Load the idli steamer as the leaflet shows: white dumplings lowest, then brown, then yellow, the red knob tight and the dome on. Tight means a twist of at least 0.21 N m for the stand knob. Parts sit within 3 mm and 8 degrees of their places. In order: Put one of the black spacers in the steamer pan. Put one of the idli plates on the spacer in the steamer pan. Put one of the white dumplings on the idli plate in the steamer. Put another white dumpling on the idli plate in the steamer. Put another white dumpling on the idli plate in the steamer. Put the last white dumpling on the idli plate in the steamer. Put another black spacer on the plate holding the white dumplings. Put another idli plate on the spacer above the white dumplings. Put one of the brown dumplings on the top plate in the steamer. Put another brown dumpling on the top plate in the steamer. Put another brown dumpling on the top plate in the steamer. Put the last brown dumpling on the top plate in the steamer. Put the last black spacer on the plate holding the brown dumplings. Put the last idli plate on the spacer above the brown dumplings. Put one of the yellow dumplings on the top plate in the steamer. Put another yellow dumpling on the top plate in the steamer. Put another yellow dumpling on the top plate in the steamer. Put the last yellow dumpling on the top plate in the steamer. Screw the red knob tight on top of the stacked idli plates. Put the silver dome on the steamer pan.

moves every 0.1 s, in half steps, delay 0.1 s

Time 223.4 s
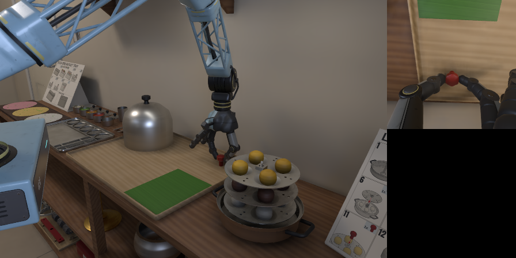C520 R520615506500600500432500573028t500474676i530625657m500526678r470624657e485464432

Ri500493506r500493506
R500498500t500506498i500492506m500491497r500492506
R500486500i500492506r500492506
R501468496i500492506r500492506
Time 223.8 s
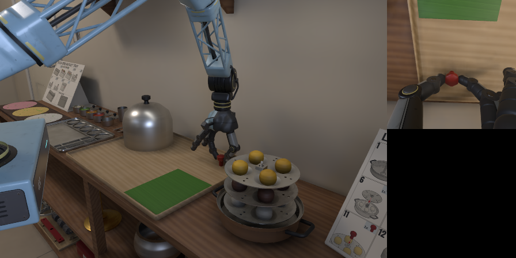C520 R520615506500600500432500573027t500475676i530615665m500525678r470616664e485464432

R504442481500496500500i500492505r500492505
R510424463500492500500i500492505r500492505
R514420439500488500500i500492505r500492505
R519428422500484502500i500492504r500492505
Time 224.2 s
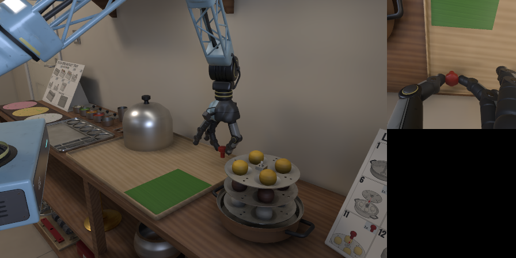C520 R522603502501600500430500571026t500475676i530605671m500525678r470606671e483457427

R520436411499482502500
R522438409499480502500
R520440409499480502500i500496502r500499500
R522442409498480500500
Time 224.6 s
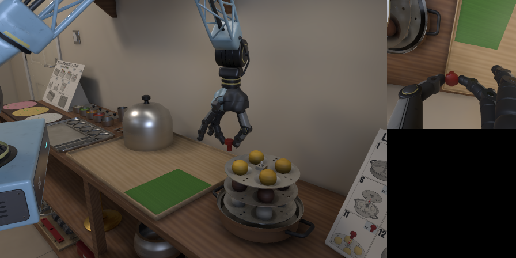C520 R525590484500600500421500561026t500475676i530598675m500525678r470599675e480446411

R522442409498480500500
R522442409500480502500r500498501
R521442407500480502500
R523446404500480502500
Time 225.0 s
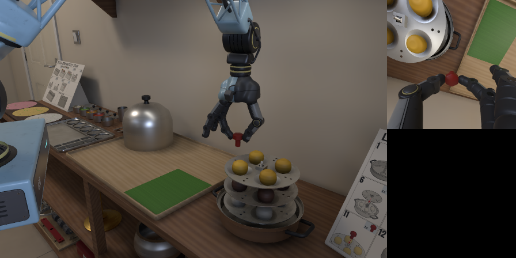C520 R530578466500600501413500549026t500475676i530595676m500525678r470598675e476437395

R523450404498480500500
R522456402498478500500
R523466398498478500500
R523478398499478502500
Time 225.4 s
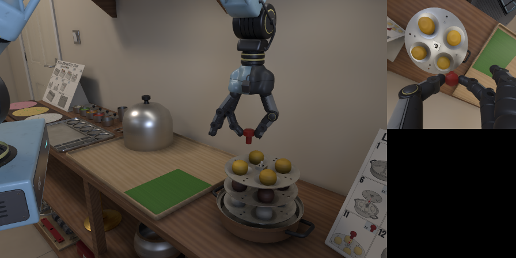C520 R534569447501600500406500535026t500475676i530595676m500525678r470597676e471431381

R520496409500482502500
R516510428500484500500
R510518456
R504520481498496500500
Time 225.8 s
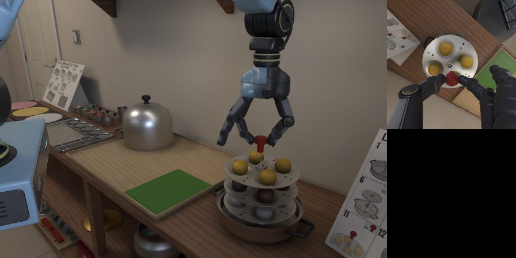C520 R538568430500600501403500523026t500475676i530595676m500525678r470597676e468429369

R501514496
hold
hold
hold
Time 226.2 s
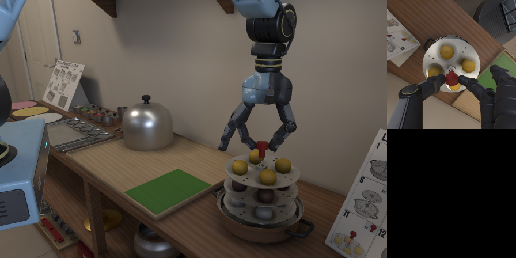C520 R538570429500600500403500523026t500475676i530595676m500525678r470597676e469430368

hold
R501504498
R501508498
R502518500
R500524500
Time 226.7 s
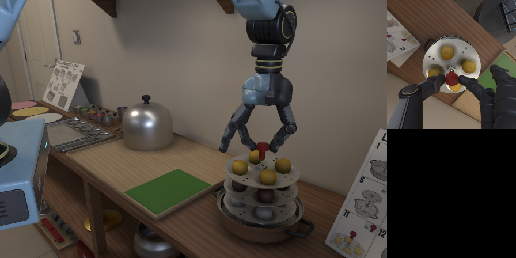C520 R538572428500600500403500523026t500475676i530595676m500525678r470597676e470431369

R500524500
R500518500
R500510500
hold
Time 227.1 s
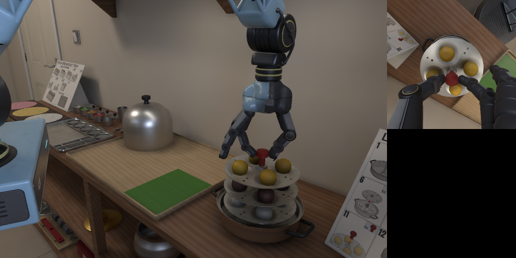C520 R538576428500600500403500523026t500475675i530595676m500524677r470597676e472432369

hold
Rt500509497i500502499m500486496r500500499
R500502500500502500500t500513496m500480494
R500502500500522500500i500501499m500480493
R500502500500546500500t500513496i500499500r500499500
R500502500500574498500m500480493r500499501
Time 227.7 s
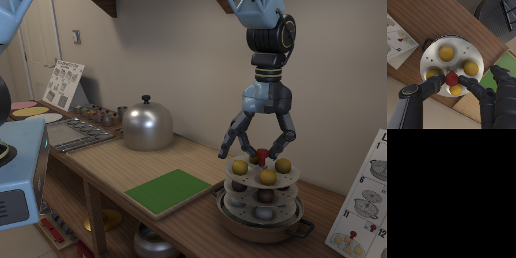C520 R538576428500600500404500527025t500475675i530596676m500524677r470596675e472432370

R500502500500594498500r500499501
R498502500500604500500
R500502500500606500500
R498502500500606500500
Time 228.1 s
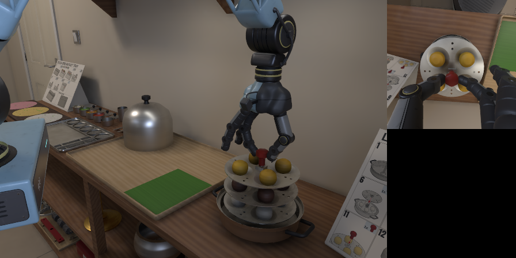C520 R539576428500600500443500582025t500475675i530595676m500524677r470595676e468429379

R498502500500604498500
R498502500500604498500
R499500502500604500500
R499502502500604500500
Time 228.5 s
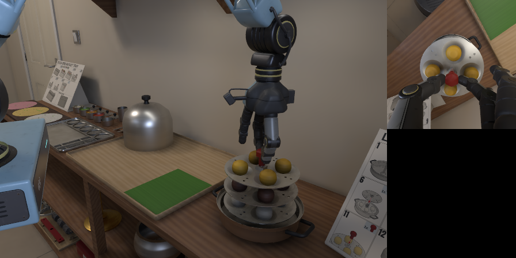C520 R538576428501600500511500599025t500475676i530595676m500524677r470595676e465427387

R500502502500602500500
R499500502500602500500
R500500502500604500500
R499500502500604498500
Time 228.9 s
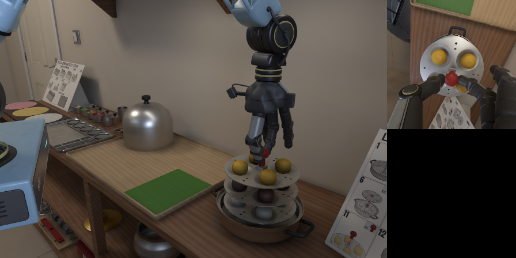C520 R538576428500600500567500574025t500475676i530595676m500523677r470595676e463427393

R501500504500604498500
R501500504500604500500
R501500504500604500500
R501500504500602498500
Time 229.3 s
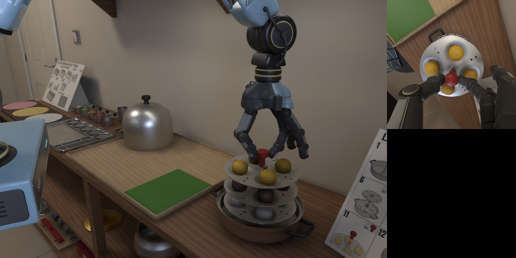C520 R538576428500600500599500511025t500475676i530595676m500523677r470595676e460426401

R501500504500602498500
R503500503500604500500
R503500503500604500500
R503500503500604498500
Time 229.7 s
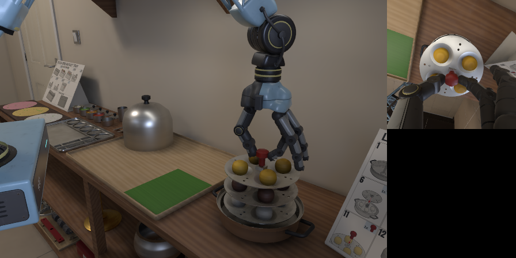C520 R538576428500600500582500443025t500475676i530595676m500523677r470595676e458427408

R502500501500604498500
R502500501500604498500
R502500501500604500500
R502500501500604500500
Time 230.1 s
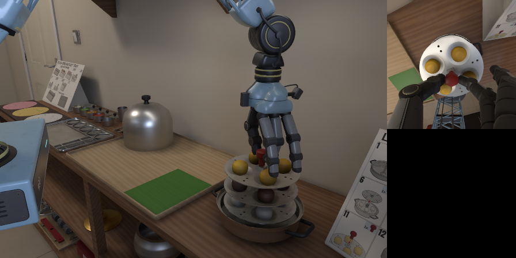C520 R538576428500600500524500403025t500475676i530595676m500523677r470595676e455428416

R502500501500606500500
R502500501498608499500
R502500501498610499500
R502498500500608498500
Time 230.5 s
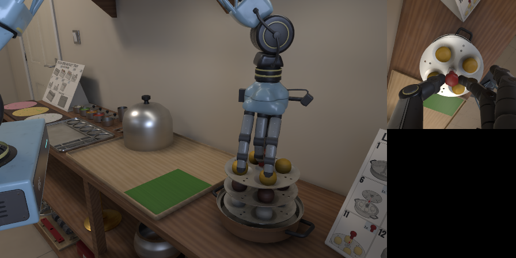C520 R538576428500600500453500412025t500475676i530595676m500524677r470595676e452430425

R502500500500608500500
R502498500500582500500
R500498500500542500500
R500498500
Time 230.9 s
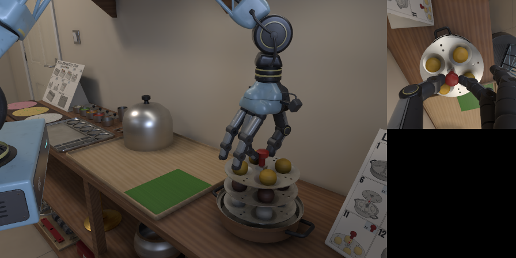C520 R538576428500600500406500467025t500475676i530595676m500524678r470595676e449434435

hold
hold
Rt500509497m500486496
R500498500500496500500t500503499m500496499
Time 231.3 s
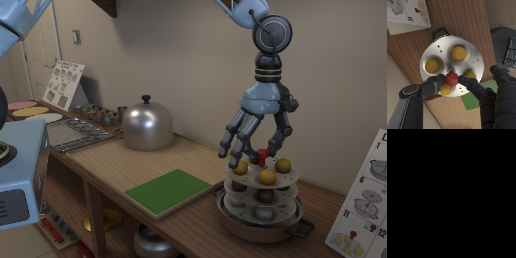C520 R538576428500600500405500468025t500475676i530595676m500524678r470595676e449434435

R500498500500476500500t500499500m500501500
R500498500500452500500
R500498498500424500500t500499500
R500500498500406500500t500499500m500500499
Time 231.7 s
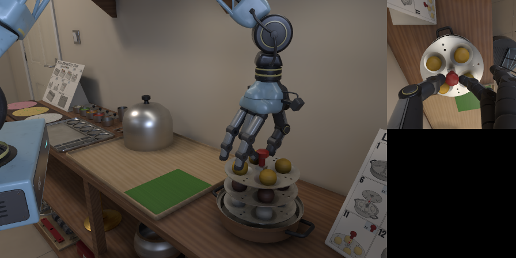C520 R538576428500600500415500448029t500474676i530595676m500526678r470595676e450433433

R500500500500396500500t500496500m500503500
R500500500500394500500t500493500i500511494m500506500r500511494
R500500500500392500500i500517491r500517491
R500500498500394502500i500517490m500502500r500517490
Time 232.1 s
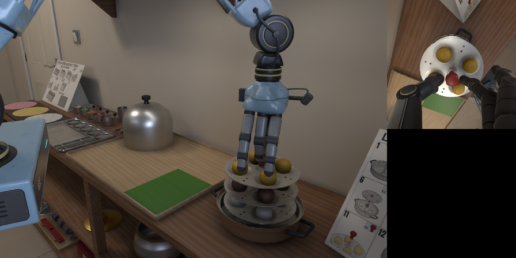C520 R538576428500600500471500404037t500469676i530601673m500530678r470601673e452430424

R500498498500394502500t500499500i500515490r500516489
R500500500500394502500i500513490r500513490
R500500500502394500500i500510492r500510492
R500500500502394500500
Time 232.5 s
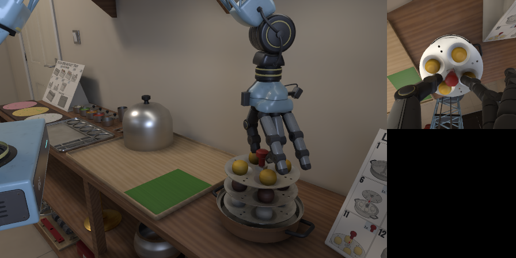C520 R538576428500600500552500414041t500467676i530622659m500531678r470622659e456427413

R500498498500394500500
R500500500500396502500
R500500500500398502500
R500500498500398502500
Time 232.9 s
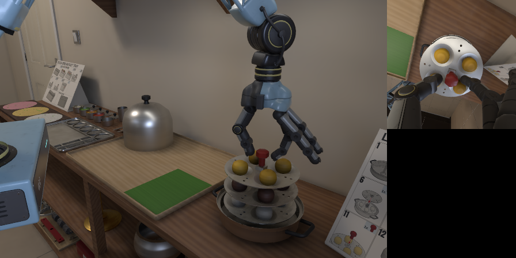C520 R538576429500600500593500463041t500467676i530624657m500531678r470624657e458427407

R498500499500398500500
R500500500500398500500
R500500500500400502500
R502500500500400502500
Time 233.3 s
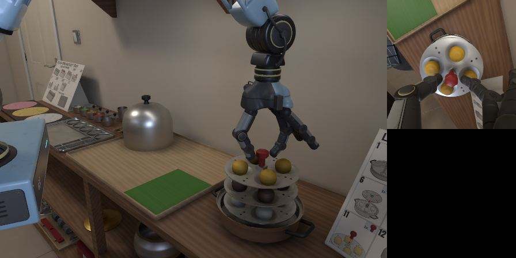C520 R538576428500600499591500541041t500467676i530624657m500531678r470624657e461426398

R500500500500400502500
R500500500502398500500
R500500500502398500500
R500500498500398502500
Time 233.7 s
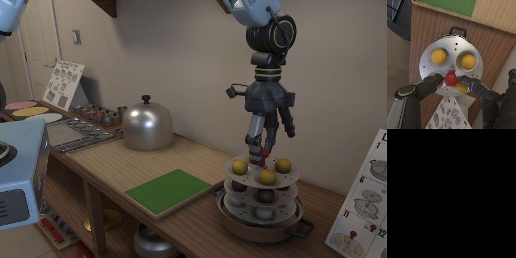C520 R538576428501600500542500591041t500467676i530624657m500531678r470624657e464427390

R500500500500398502500e520508454
R500500500500396500500
R500500498500396500500
R500500500500394500500
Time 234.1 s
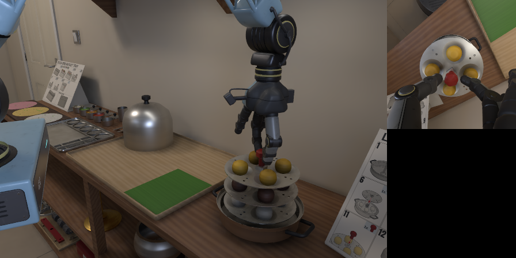C520 R538576428500600500480500598041t500467676i530624657m500531678r470624657e466428384

R502500500500394502500
R501502498500394502500
R500500500500394500500
R499500502500394500500
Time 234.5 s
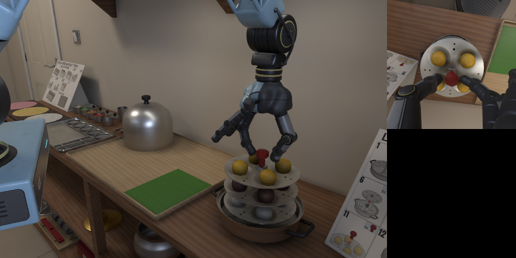C520 R539576428500600500414500550041t500467676i530624657m500531678r470624657e471431373

R498500500500394500500
R501502498500394502500
R502500500500394502500
R500500502500416502500
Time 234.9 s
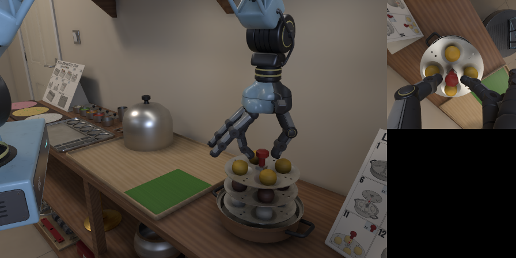C520 R538576428500600500401500487041t500467676i530624657m500531678r470624657e474433366

R499500502502456500500
R498500500
hold
hold
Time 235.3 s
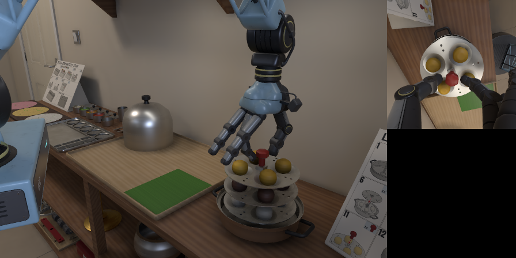C520 R538576428500600500409500459041t500467676i530624657m500531678r470624657e476436361

R500500498500506500500t500502500m500499500
R498500499500508500500t500505500m500495500
Rt500505500m500492500
R500500500500506500500t500505500m500495500
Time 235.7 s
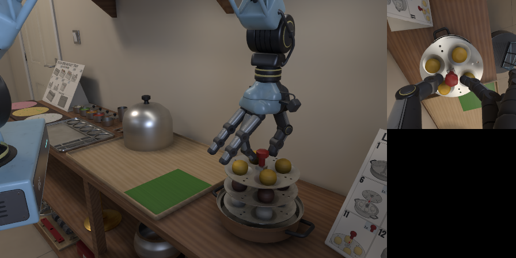C520 R538576428500600500407500462035t500470676i530624657m500528678r470624657e475436361

R502500500500524500500t500505500m500495500
R500498502500546500500t500505500m500499500
R499498502500574500500t500503499m500495498
R500500500500594500500t500507497i500495505m500487495r500495504
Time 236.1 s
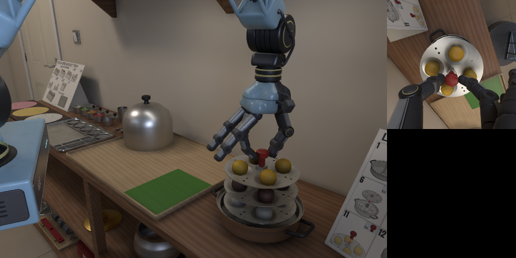C520 R538576428500600501400500491027t500474676i530624657m500525678r470624657e474434365

R500500498498606500500t500511496i500493506m500480493r500493506
R500500500500606500500t500512496i500493506m500480493r500492506
R500498500500606500500t500512496i500490507m500480493r500492506
R500498498500606498500i500494504r500492506
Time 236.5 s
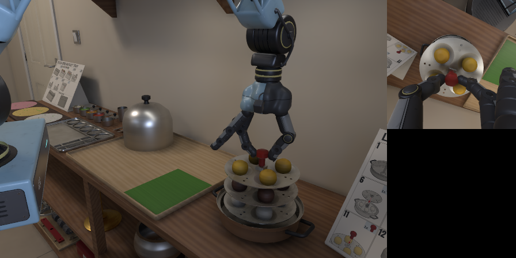C520 R538576428500600501415500553024t500475676i530615666m500522677r470616664e471431372

R500498500498608500500i500496502r500492505
R498498500498606500500t500513496r500492505
R500500498500606500500i500503498r500492505
R498498499500606498500r500492505
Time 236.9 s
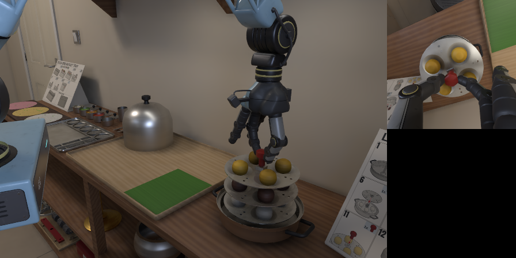C520 R538576428500600500474500596024t500475676i530603673m500522677r470607670e468428381

R498498500500606498500r500492505
R498500500500604500500
R498500500500604500500
R498500500500602500500
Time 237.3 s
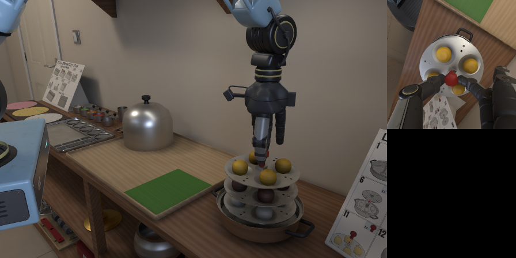C520 R538576428500600500554500584024t500475676i530605672m500522677r470598676e463427391

R498500500498602500500r500500499
R498500500500602500500
R499500502500602500500i500503498r500499500
R499498502500600500500r500497501
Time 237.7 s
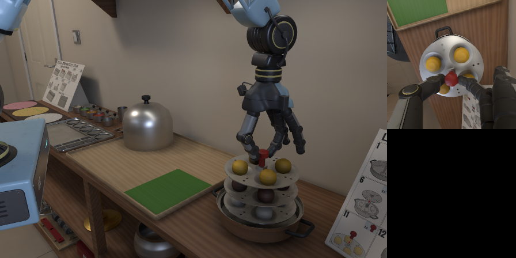C520 R538576428500600500596500528024t500475676i530605673m500523677r470597675e461426399

R499500502498600500500
R499500502498602500500
R499500502500604498500
R499500502500604498500
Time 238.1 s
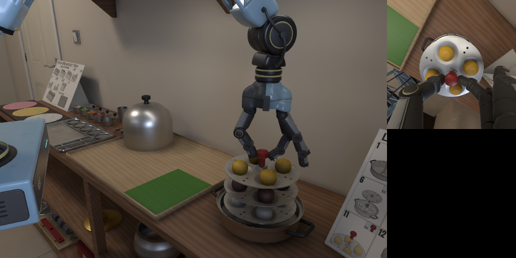C520 R538576428500600500594500467024t500475676i530605673m500523677r470595676e459427405

R500500502500606500500
R500500502500606500500
R500500502500606500500
R500500502500606500500
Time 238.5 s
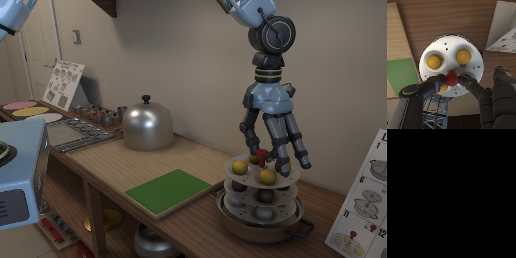C520 R538576428500600500539500408024t500475676i530605672m500523678r470595676e455428415

R500500502500606500500
R500500502498606500500
R500500502498606500500
R500500502500606500500e487512540
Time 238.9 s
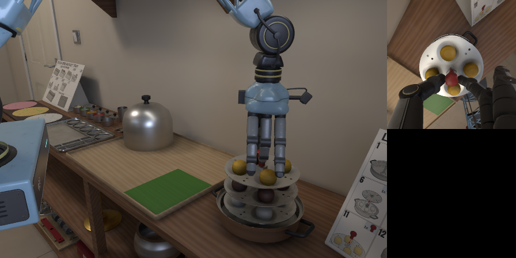C520 R538576428499600500475500403024t500475676i530605672m500523678r470595676e453429421

R500500500500606498500
R500500500500608498500
R500500502498606500500
R500500500500580500500
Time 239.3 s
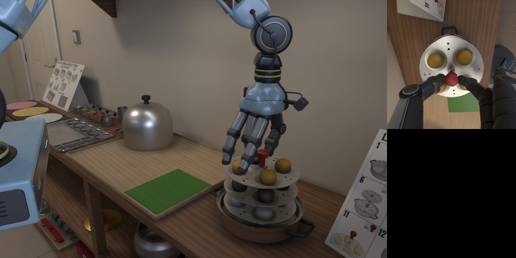C520 R538576428500600500416500446024t500475676i530605672m500523678r470595676e450432430

R500500500500540500500
hold
hold
Rt500512495i500504498m500481493
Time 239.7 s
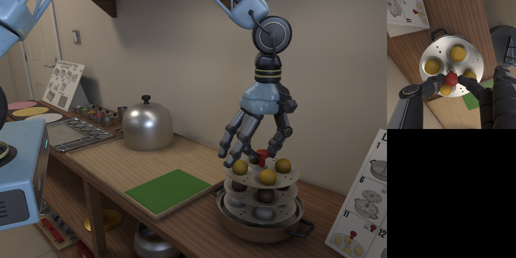C520 R538576428500600500404500471024t500475676i530605672m500523678r470595676e449434435

Rt500506498i500502499m500491497
R500498500500496500500t500500501i500499500m500500501
R500498500500478500500t500499500i500498501m500501500
R500498500500454500500
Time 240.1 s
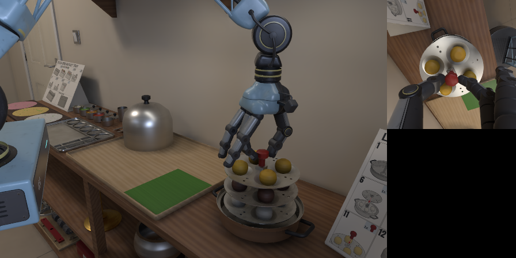C520 R538576428500600500405500468027t500474676i530605672m500524678r470595676e449434435

R500500500500426500500t500499499m500500499
R500500500500404500500t500498500i500501499m500501500r500502499
R500500498500394500500t500494500i500504498m500505500r500506497
R500500498500392500500i500511493m500506500r500516492
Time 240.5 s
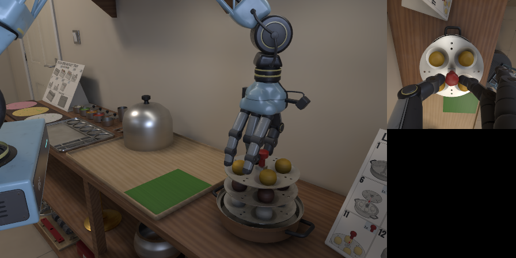C520 R538576428500600500443500418032t500471676i530606671m500527678r470597675e451431427

R500500498500394500500i500514490r500517490
R500500500500394502500i500510493m500501500r500516490
R500498500500394502500i500507494r500514489
R500500500500394502500i500506494r500511492
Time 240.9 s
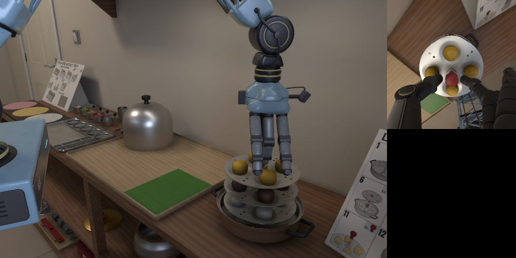C520 R538576428500600499505499400040t500467676i530618663m500531678r470615665e454429420

R500500500502394500500i500505495r500507494
R500500500502394500500i500504497
R500498498500394500500
R500500498500396502500
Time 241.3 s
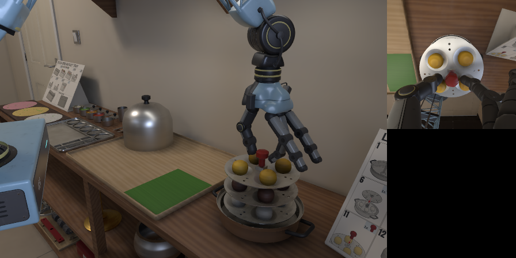C520 R538576428500600500571500430040t500467676i530625657m500530678r470624657e456427411

R500500500500398502500
R500500498500398502500
R500500500500398500500
R500500500500398500500
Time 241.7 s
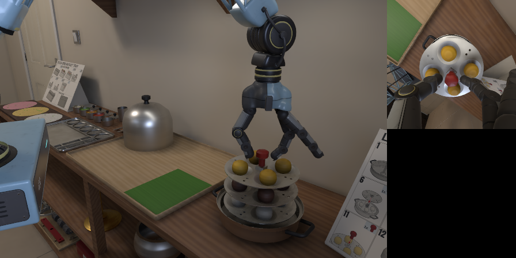C520 R538576428500600499600500504040t500467676i530625657m500530678r470624657e460426402

R500500500500400502500
R500500500500400502500
R500500500502398501500
R500500500502398500500
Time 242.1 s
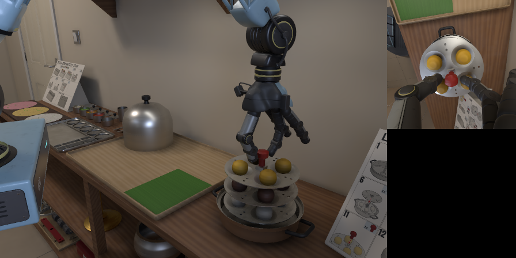C520 R538576428500600499579500561040t500467676i530625657m500530678r470624657e462426396

R500500498500398500500
R500500498500400500500
R500500500500398502500
R501500498500396502500
